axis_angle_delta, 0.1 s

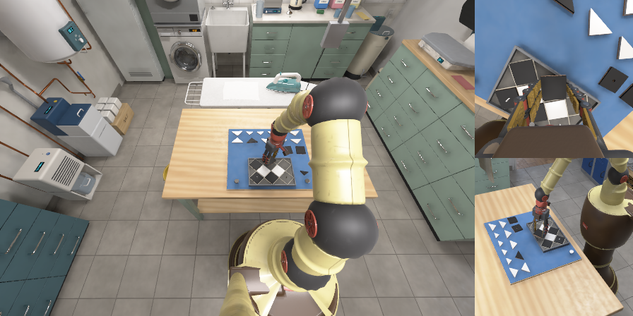R 550 -5 958, 1 0 -100, 59 -80 0, 57. Base. Camera 45 191 1806, 51 0 -86, 0 -100 0

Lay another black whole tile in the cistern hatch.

position: -1.7 -0.6 -0.9; rotation: 0.00 0.07 1.00 8.0; gripper: 5.3
base: 0.0 0.0 0.0
